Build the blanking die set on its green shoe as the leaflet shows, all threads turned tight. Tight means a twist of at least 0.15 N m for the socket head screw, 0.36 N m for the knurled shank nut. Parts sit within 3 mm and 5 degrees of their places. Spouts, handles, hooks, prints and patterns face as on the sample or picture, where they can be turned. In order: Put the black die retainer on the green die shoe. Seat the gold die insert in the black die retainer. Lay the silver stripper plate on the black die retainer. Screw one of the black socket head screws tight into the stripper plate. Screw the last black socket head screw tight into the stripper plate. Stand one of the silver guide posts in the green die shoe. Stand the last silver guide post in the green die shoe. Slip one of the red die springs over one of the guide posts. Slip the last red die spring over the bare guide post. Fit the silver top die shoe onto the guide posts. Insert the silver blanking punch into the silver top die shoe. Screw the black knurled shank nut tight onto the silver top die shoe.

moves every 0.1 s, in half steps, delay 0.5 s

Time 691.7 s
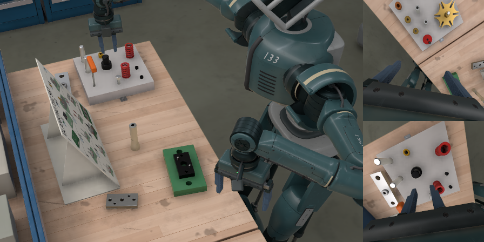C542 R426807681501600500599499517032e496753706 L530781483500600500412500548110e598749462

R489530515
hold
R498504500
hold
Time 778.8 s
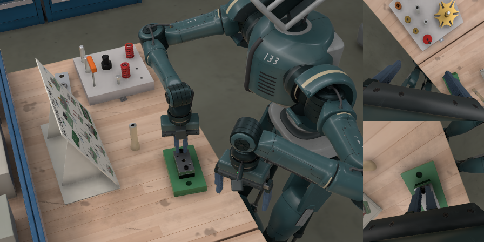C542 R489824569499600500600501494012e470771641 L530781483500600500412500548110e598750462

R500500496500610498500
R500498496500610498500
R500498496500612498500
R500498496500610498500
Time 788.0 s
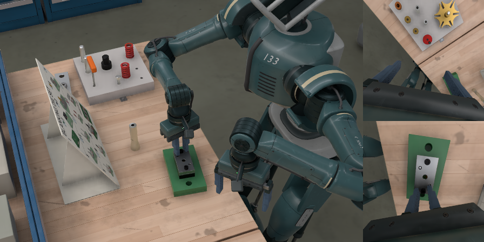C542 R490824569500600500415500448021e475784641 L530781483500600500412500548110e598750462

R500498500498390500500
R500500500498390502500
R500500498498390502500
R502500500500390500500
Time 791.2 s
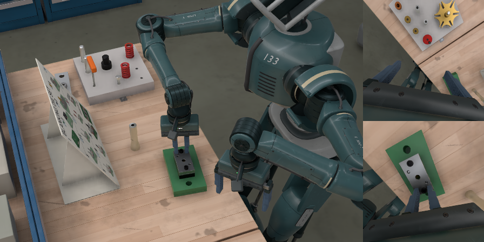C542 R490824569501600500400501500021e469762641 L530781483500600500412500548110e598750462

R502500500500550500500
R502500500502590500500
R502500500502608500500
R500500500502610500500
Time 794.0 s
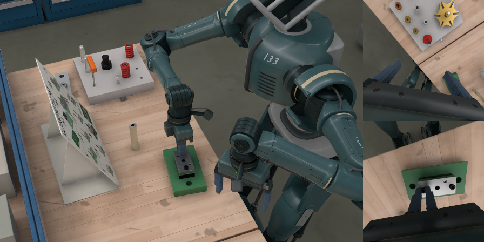C542 R489825569499600500518500402012e472777641 L530781483500600500412500548110e598750462

R502498498500562498500
hold
hold
R502498498500500498510
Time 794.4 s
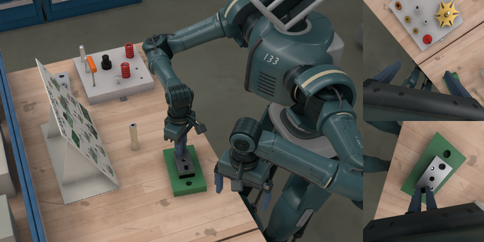C542 R489825569500600500440500420012e473781641 L530781483500600500412500548110e598750462

R502498498500498498509
R502498498500498498500
hold
hold
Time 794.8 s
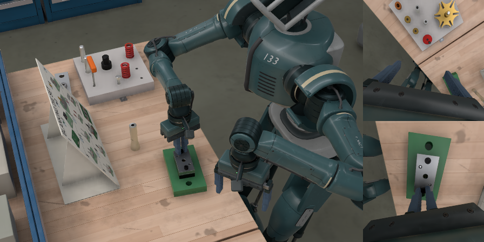C542 R489825569499600500415499448012e475784641 L530781483500600500412500548110e598750462

R498500502500472500500
R498500502500430500500
R500500500500402500500
R500500500498394500500
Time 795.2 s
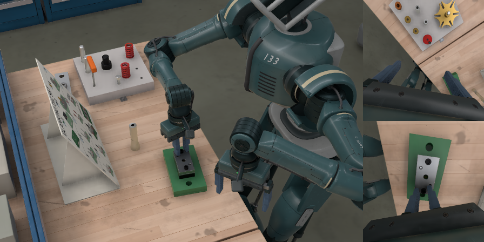C542 R490824569500600500415500447021e475784641 L530781483500600500412500548110e598750462

R500500500498392500500
R500500502498392502500
R500500500498394502500
R500500500500394500500
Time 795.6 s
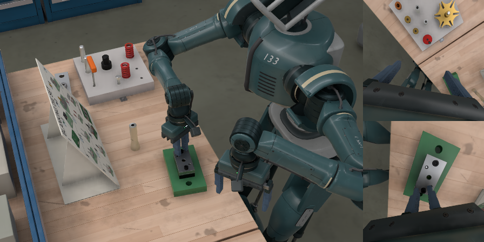C542 R490824569500600500437500422021e474783641 L530781483500600500412500548110e598750462

R500500500500392500500
R500500500498392500500
R500500500498394500500
R500500500498394500500
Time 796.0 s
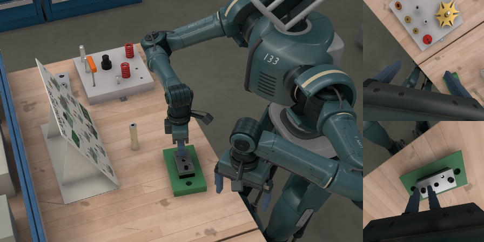C542 R490824569500600500512500401021e472778642 L530781483500600500412500548110e598750462

R500500500498392502500
R500500500498392502500
R500500500498394500500
R500500500500394500500
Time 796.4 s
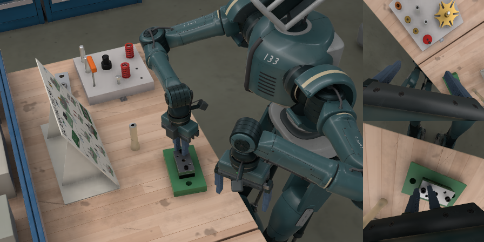C542 R490824569501600500579499439021e471774642 L530781483500600500412500548110e598750462

R500500500500392500500
R500500500498392500500
R500500500498394500500
R500500500498394500500
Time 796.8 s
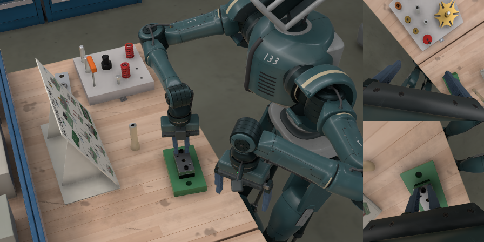C542 R490824569500600500599500513021e470771641 L530781483500600500412500548110e598750462

R500500500498392500500
R500500500498392502500
R500500500500420502500
R500500500500464500500
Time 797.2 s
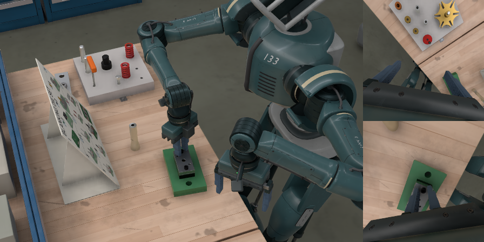C542 R490824569500600500560500580021e470768641 L530781483500600500412500548110e598750462

hold
R500500502500500500479
hold
R500500500
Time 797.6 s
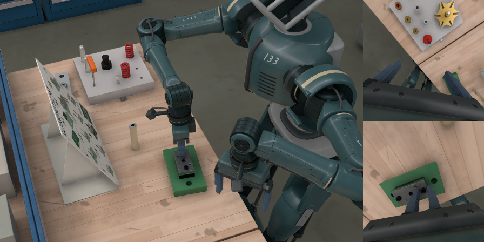C542 R490824569500600499487501599021e469766641 L530781483500600500412500548110e598750462

hold
hold
R500500500502528500500
R500500500502570500500
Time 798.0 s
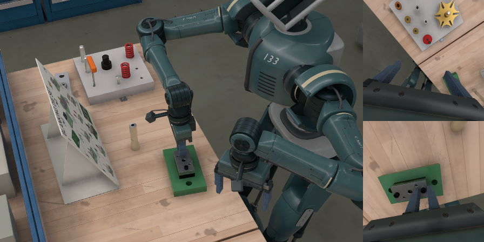C542 R490824569500600500479500598014e469765641 L530781483500600500412500548110e598750462

R500500500502598498500
R500500500502608498500
R500500500502610498500
R500500500502608498500
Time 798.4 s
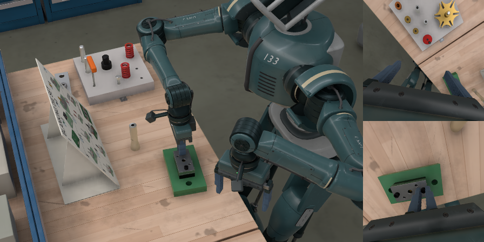C542 R490824569500600500481501598012e469765641 L530781483500600500412500548110e598750462

R500500502504608498500
R500500502504608496500
R500500502502608496500e502508500
R500500502502610496500
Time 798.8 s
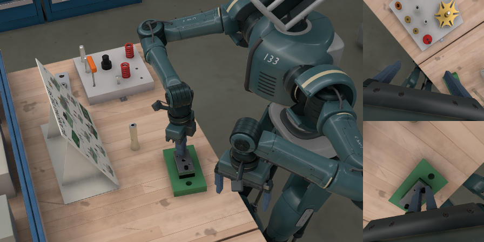C542 R490825569500600499550501586012e470767641 L530781483500600500412500548110e598750462

R500500502502610496500
R500500502502608496500
R502500502502594498500
R502500502502574498500
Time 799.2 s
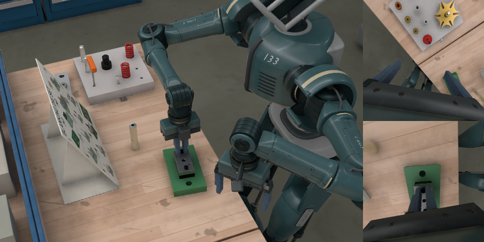C542 R490825569499600499597501524012e470770641 L530781483500600500412500548110e598750462

R502500502500562498500
R502500500500560498500
R502500500500546498500
R500500500500524498500
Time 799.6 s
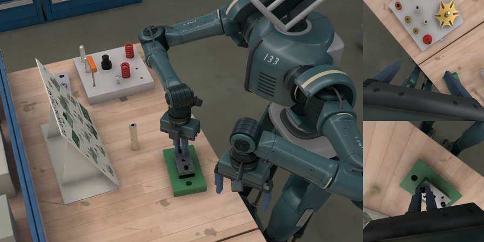C542 R489825569500600500585500448011e471773641 L530781483500600500412500548110e598750462

hold
hold
R500500500500502500513
hold
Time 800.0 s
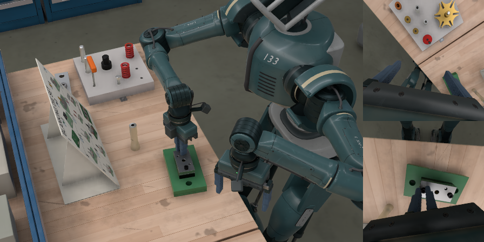C542 R490825569500600500555500417012e471775642 L530781483500600500412500548110e598750462

R500500500500502500500
hold
hold
R500490500
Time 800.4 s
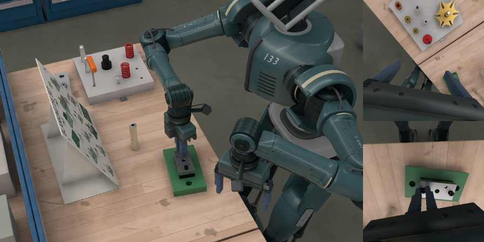C542 R490825569500600500551500414012e471775642 L530781483500600500412500548110e598750462

R500476500
R491460511500498500500
R476450528500496500505
R459452552500492500500
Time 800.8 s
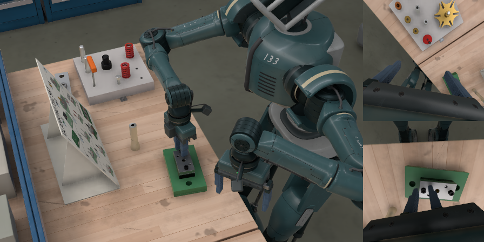C542 R490825569500600500550500413025e471775642 L530781483500600500412500548110e598750462

R444464569500488500500
R439476580500488500500
R437482582500488500500
R435484582502486500500
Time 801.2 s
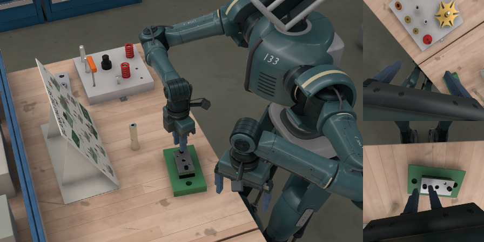C542 R488818571500600500551500414025e471773642 L530781483500600500412500548110e598750462

R435484582502486500500
R435484582500488500500
R435484582500488500500
R435484582500488502500
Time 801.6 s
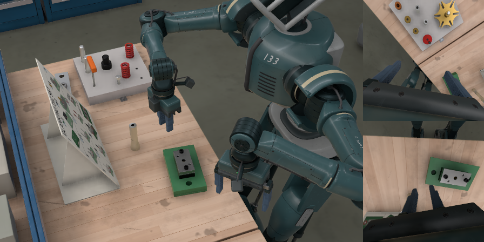C542 R475811588500600499558499419030e471767663 L530781483500600500412500548110e598750462

R433484582502486502500
R435484582502486500500
R435484582500488500500
R435484582500488502500
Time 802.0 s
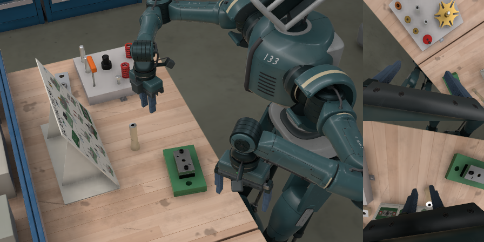C542 R463807604501600499565499424030e475765675 L530781483500600500412500548110e598750462

R435484582500486502500
R435484580502486500500
R435484582502488500500
R435484582500488502500
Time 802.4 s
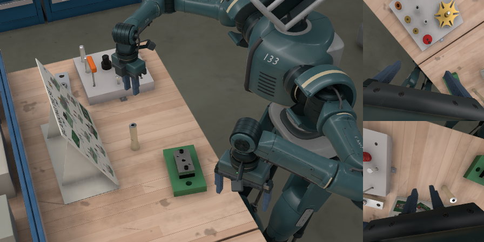C542 R448803624501600499573499432030e482761690 L530781483500600500412500548110e598750462

R435486582500486502500e505484508
R435490582502486500500
R433496582502486500500
R433504582500486502500
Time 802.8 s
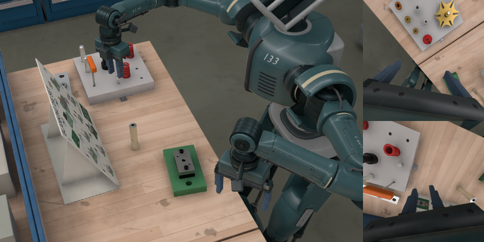C542 R436800640501600500579499438030e485759694 L530781483500600500412500548110e598750462

R435512582500486502500
R443522576502488502500
R450530563502490502500
R462532546502492500500
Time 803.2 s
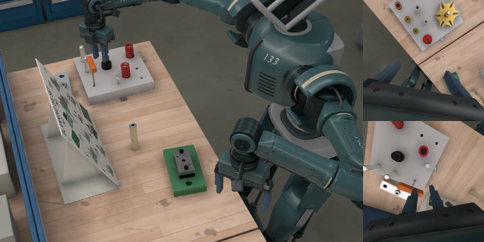C542 R422798658501600500584499446030e485757695 L530781483500600500412500548110e598751462

R478530524
R491522509
hold
R498502500500500502500
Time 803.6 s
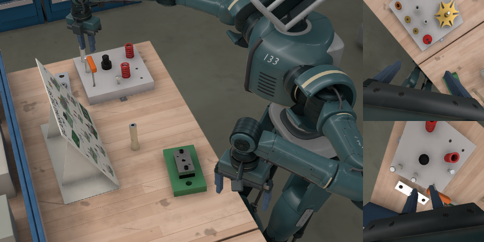C542 R409801675501600499589499454030e482756690 L530781483500600500412500548110e598751462

hold
hold
R502502498
R504510500
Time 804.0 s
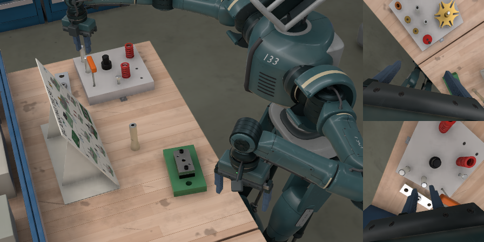C542 R405806680501600500590499456030e479757685 L530781483500600500412500548110e598751462

R504520502
R504532502
R502538500
R502538500
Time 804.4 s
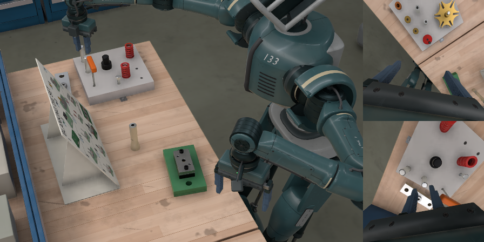C542 R405806680500600500590500456030e479758686 L530781483500600500412500548110e598751462

R500536498
R500530500
R500524500
R500514500
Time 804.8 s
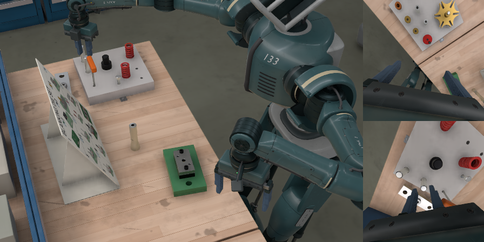C542 R406812680500600500590500456030e480760687 L530781483500600500412500548110e598751462

hold
hold
R500498500500500500470
hold
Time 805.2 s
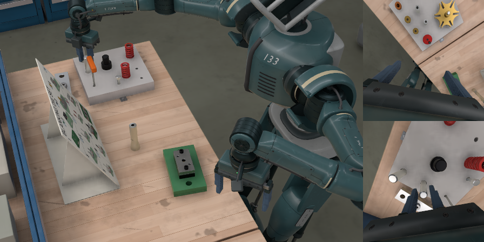C542 R406818680500600500590500456030e480762687 L530781483500600500412500548110e598751462

hold
hold
hold
hold
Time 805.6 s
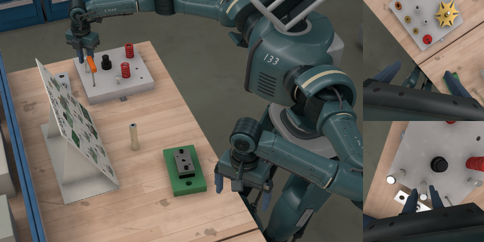C542 R406819680500600500590500456023e480763686 L530781483500600500412500548110e598751462

R500484500
R500466500
R500446500
R500432500
R500416500
R500404498
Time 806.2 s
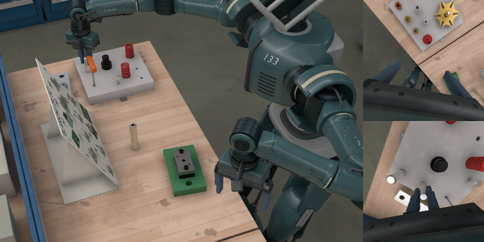C542 R406819680500600500590500456017e480763686 L530781483500600500412500548110e598751462

R501396494
R507394487500498502500
R516400474
R528410459500496500500
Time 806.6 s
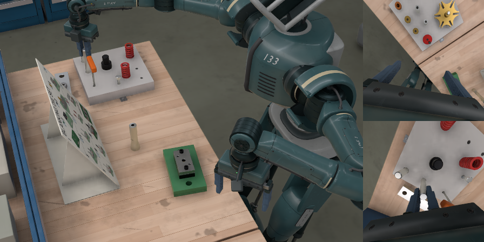C542 R406809680500600500590500456017e480759687 L530781483500600500412500548110e598751462

R542440436500492498500
R553468419500490500500e512494521
R560492412500490500500e516498525
R562506410498490498500e512502517
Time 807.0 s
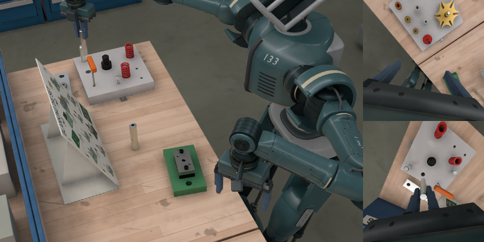C542 R406788679500600500590500457017e479751686 L530781483500600500412500548110e598751462

R562512408498490498500e507500509
R562512406500490498500e504494504
R562512408500490498500
R562512408498490498500
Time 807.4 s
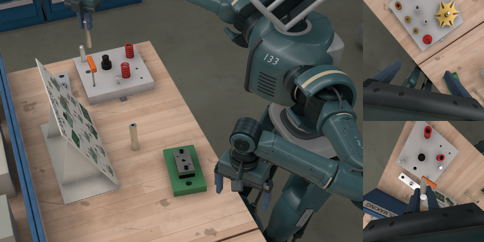C542 R415774666499600500592501461017e481747688 L530781483500600500412500548110e598750462

R560512408498490498500
R560510408498490500500
R562510408500490500500
R562510408500490498500
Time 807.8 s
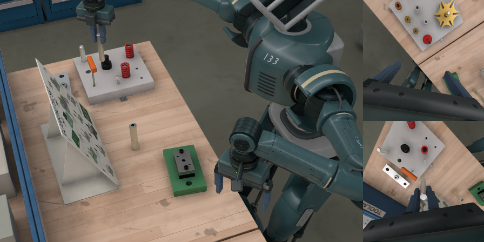C542 R428776647500600501595501468017e483746691 L530781483500600500412500548110e598750462

R560512408498490498500e478492454
R560512410498490500500e477494448
R560514410500490500500e477498444
R560518410500490500500
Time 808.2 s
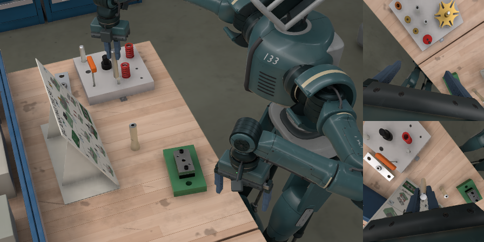C542 R440778627500600500597500476017e480747686 L530781483500600500412500548110e598750462

R560522412500490500500
R558524412498490498500
R558526414498490498500
R558528412500490500500
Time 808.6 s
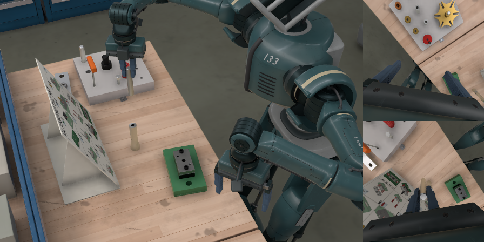C542 R453781607500600500599500483017e475746676 L530781483500600500412500548110e598751462

R558528412500492500500
R558528412498492500500
R558528414498490500500
R558528414500490500500
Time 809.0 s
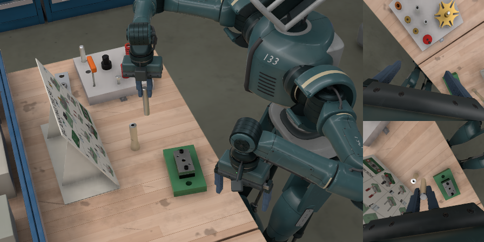C542 R466786588500600500600500490017e470747661 L530781483500600500412500548110e597751462

R557532416500490500500
R555538419500490500500
R546546433498492500500
R534552451498494500500
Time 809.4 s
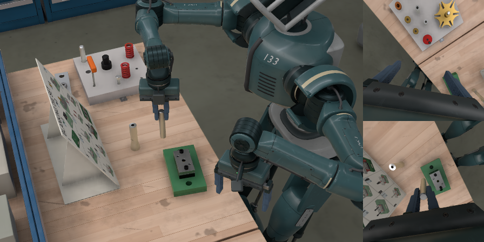C542 R478792569500600500600500497017e468749642 L530781483500600500412500548110e597751462

R518546472
R507534489
R502518498
hold
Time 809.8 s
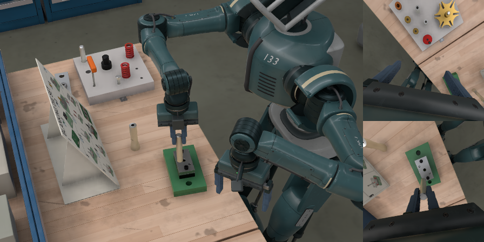C542 R490800551500600501600500505017e472752623 L530781483500600500412500548110e597751462

hold
hold
hold
R498500502
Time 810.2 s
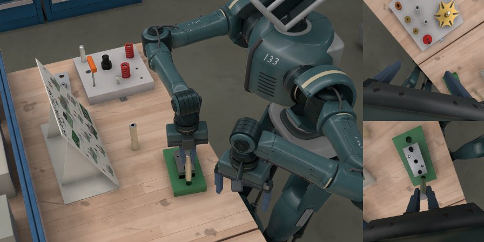C542 R495809543500600500600500507017e475757615 L530781483500600500412500548110e597751462

R498504502
R498508502
R498510502
R500510502
R500510500
R500510500
